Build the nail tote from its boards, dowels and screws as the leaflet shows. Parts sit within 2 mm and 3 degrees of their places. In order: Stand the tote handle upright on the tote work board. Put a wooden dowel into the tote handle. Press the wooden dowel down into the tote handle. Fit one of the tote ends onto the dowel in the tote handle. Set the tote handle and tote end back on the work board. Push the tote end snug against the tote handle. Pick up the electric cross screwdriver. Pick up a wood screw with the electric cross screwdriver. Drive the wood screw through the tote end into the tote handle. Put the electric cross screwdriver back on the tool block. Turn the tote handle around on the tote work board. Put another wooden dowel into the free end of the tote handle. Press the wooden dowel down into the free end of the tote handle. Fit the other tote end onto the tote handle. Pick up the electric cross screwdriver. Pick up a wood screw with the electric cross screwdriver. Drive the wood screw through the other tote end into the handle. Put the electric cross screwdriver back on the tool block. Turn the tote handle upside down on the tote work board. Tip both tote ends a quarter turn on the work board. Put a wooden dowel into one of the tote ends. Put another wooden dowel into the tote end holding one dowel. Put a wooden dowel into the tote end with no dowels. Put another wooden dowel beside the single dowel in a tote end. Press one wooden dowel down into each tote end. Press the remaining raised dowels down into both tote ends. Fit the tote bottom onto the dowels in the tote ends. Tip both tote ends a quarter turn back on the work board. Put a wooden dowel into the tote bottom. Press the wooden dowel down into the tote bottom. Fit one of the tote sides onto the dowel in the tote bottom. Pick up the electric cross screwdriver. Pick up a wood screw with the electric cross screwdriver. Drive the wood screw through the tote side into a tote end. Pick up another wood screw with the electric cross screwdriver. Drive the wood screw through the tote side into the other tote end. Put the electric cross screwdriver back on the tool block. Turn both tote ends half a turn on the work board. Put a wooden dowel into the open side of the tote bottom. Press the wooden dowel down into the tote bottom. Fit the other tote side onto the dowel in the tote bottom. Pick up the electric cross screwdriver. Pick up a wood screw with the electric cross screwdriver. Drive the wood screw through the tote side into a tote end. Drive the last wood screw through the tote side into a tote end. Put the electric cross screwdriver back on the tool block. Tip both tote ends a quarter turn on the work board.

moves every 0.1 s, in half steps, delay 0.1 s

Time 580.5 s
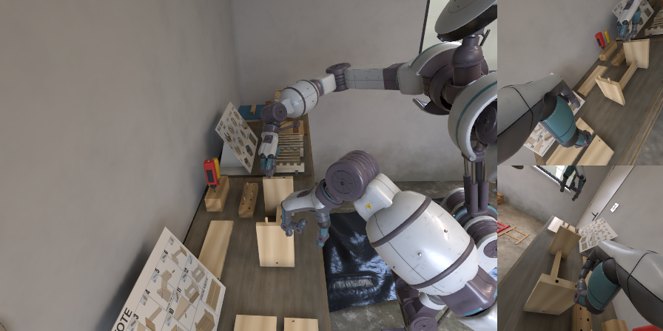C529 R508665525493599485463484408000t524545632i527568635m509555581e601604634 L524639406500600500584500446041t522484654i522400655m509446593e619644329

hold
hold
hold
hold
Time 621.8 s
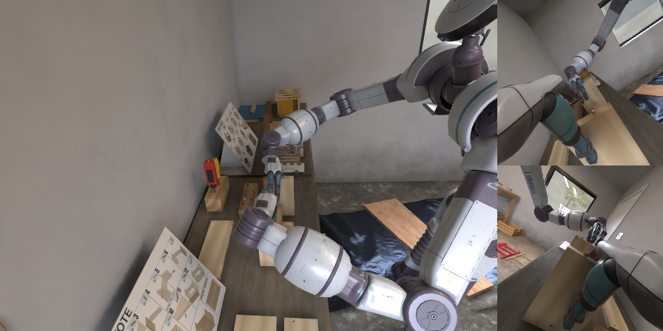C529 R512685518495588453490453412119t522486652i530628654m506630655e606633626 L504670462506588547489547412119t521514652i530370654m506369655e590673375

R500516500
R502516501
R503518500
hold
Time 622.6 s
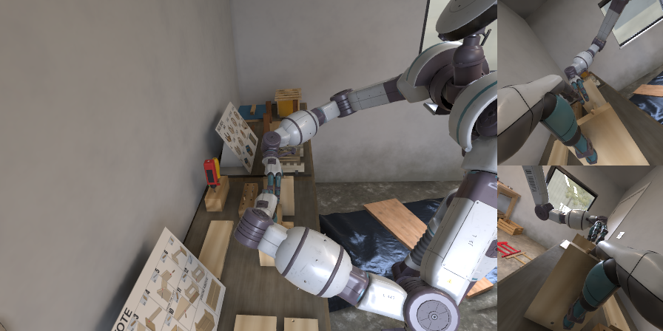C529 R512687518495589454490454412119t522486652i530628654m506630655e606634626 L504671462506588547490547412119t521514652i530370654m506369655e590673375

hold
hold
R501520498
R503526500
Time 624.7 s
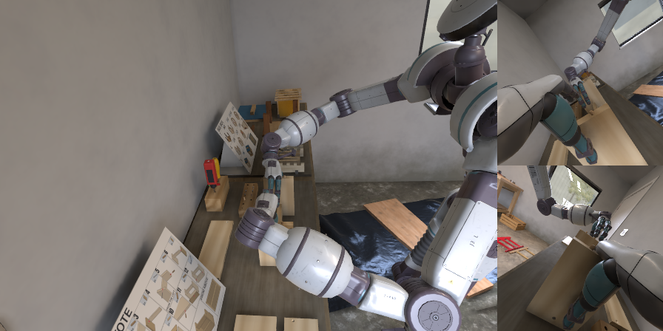C529 R511690518494591458491458410119t522486652i530628654m506630655e605634625 L505670462506588547489547412119t521514652i530370654m506369655e590673375

R501494498 L497454497
R503474500 L498448496
R502452501e508488509 L501450496
R502432501e503474513 L504450495
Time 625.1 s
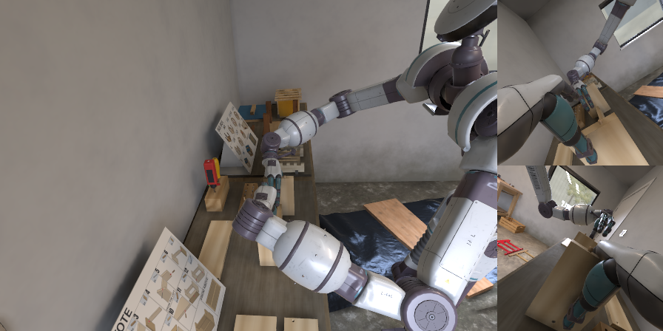C529 R512688518495590456490456411119t522486652i530628654m506630655e606635626 L504662461505588547489547412119t521514652i530370654m506369655e587671374

R502418501e499466514 L504454495
R500410503e497464516 L502464494
R497404503e496460515 L500476497
R496402505e494458513 L498490499500498497500
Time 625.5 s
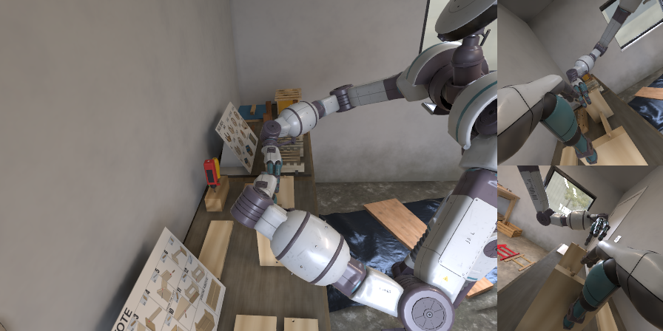C529 R512671518495588453490453412119t522486652i530628654m506630655e606628629 L504652460505588547489547412119t521514652i530370654m506369655e584667373

R499402504e493460512
R499422504e494468508
R500444503
R499470502
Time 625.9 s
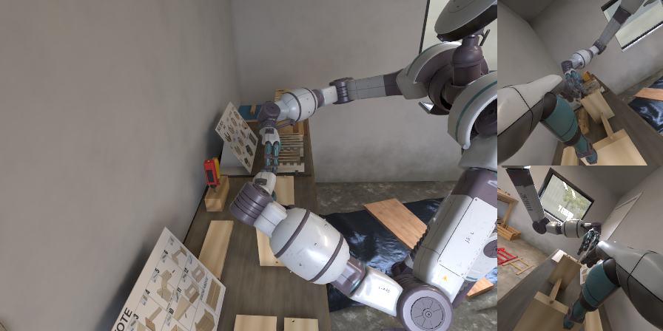C529 R511652519495588453490453412119t522486652i530628654m506630655e605620632 L504650460506588547491547412119t521514652i530370654m506369655e583667373

hold
hold
hold
hold
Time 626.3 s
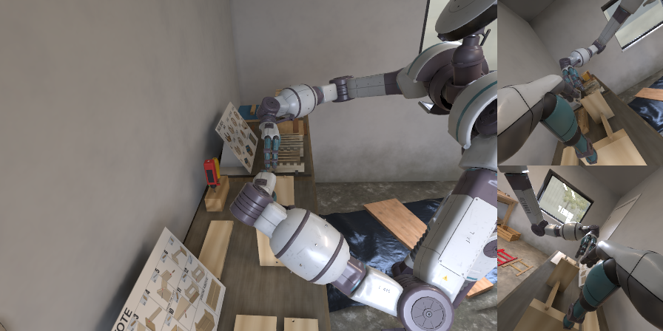C529 R511648519495588453490453412119t522486652i530628654m506630655e604618632 L504650460506588547491547412119t521514652i530370654m506369655e584666373

R500502500
hold
L500500500
hold
L500500500
hold
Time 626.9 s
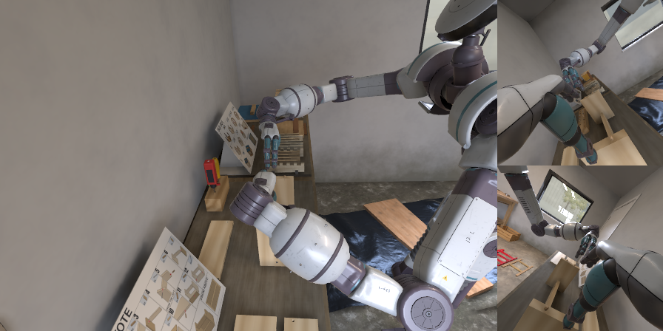C529 R511648519495588453490453412119t522486652i530628654m506630655e604618632 L504650460506588547491547412119t521514652i530370654m506369655e583666373

hold
Lm500502500
Li498500500m500521498
Li495500499m500553484
Li493500499m502569455
Li494500499m503551446
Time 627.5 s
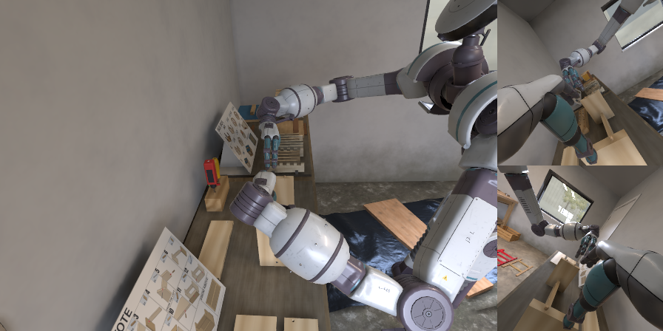C529 R511648519495588453490453412119t522486652i530628654m506630655e604618632 L504650460506588547491547412111t521514652i528371654m506393652e583666373

Lm502524460
hold
Lm500502492
Lm500501494
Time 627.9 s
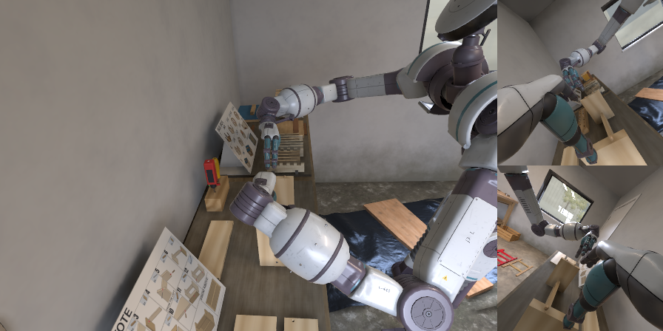C529 R511648519495588453490453412119t522486652i530628654m506630655e604618632 L504650460506588547491547412083t521514652i522376654m508445599e584666373

hold
hold
Ri499502499m500496500
Ri497502499m500471496
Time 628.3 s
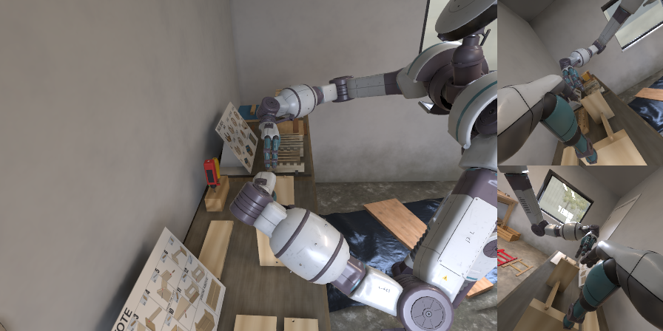C529 R511648519495588453490453412119t522486652i530628654m506630655e604618632 L504650460506588547491547412082t521514652i522376654m508446593e584666373

Ri494502499m501438475
Ri493503498m502436452
Ri495502499m502457448
Rm502483467
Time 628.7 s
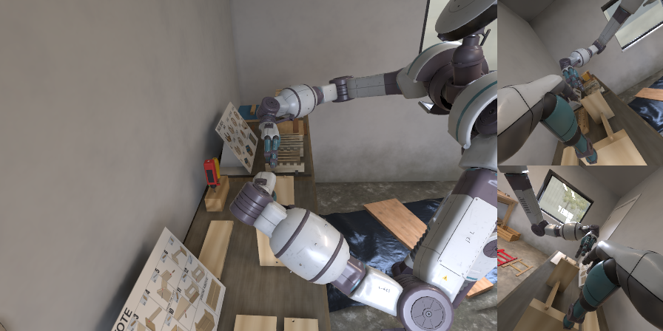C529 R511648519495588453490453412090t521486652i523629653m507564620e604618632 L504650460506588547491547412082t521514652i522376654m508446593e584666373

hold
Rm500498492
hold
hold
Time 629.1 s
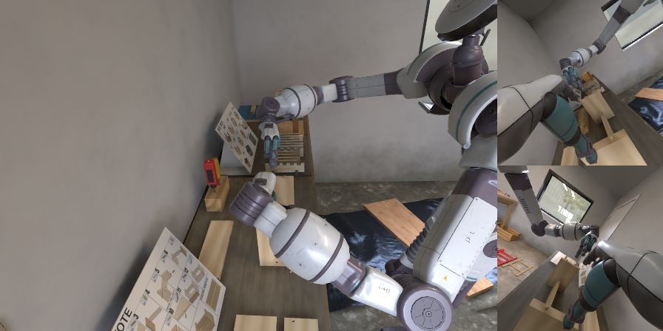C529 R511648519495588453490453412086t521486652i522630653m509555595e604618632 L504650460506588547491547412082t521514652i522376654m508446593e584666373

hold
B500502500
B500504500
B499507500
B499510500
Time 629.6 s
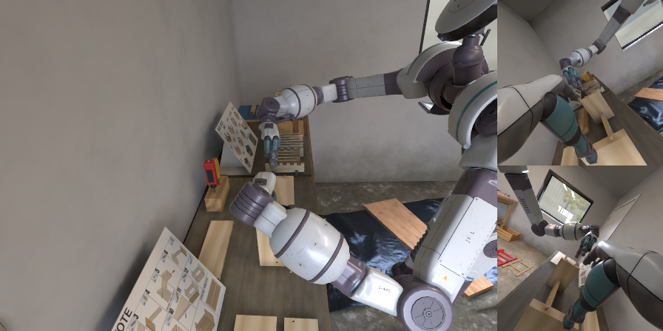C529 R511648519495588453490453413086t521486652i522630653m508554593e604618631 L504650460506588547491547412082t521514652i522376654m508446593e583666372

B498514500
B498516500
B498519500
B498521500
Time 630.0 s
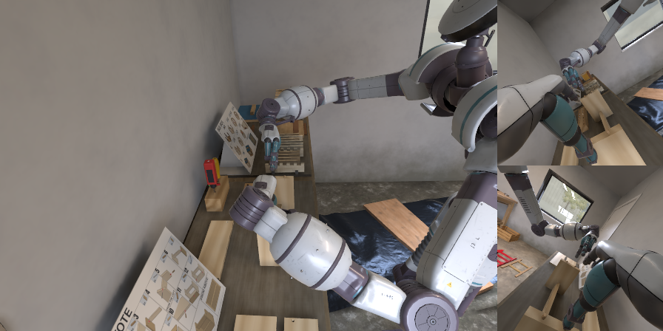C529 R511648514495588453490453413086t521486652i522630653m508554593e604618626 L504650455506588547491547412082t521514652i522376654m508446593e584666367

B497524500
B497526500
B497528501
B497530501
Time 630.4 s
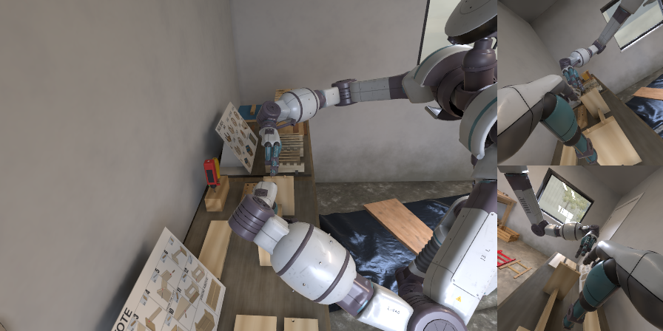C529 R511648505495588453490453413086t521486652i522630653m508554593e604618617 L504650446506588547491547412082t521514652i522376654m508446593e583666358

B496532500
B496535500
B496536500
B496538500
